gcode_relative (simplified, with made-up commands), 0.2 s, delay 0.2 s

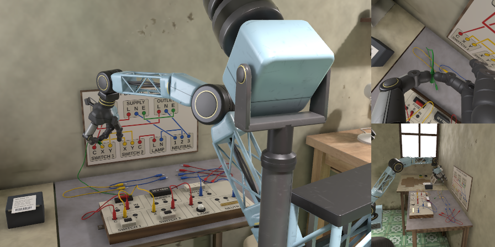R 896 209 1054, 39 12 -91, 40 -92 5, 4, tips 0 -16 158, 30 95 177, 0 12 161, -30 94 176. Camera -469 645 1519, 82 -51 -27, -53 -85 0

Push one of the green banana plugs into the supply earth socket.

G91 G1 X10.7 Y3.5 Z42.2 A1.5 B-6.3 C-0.1 S0.0
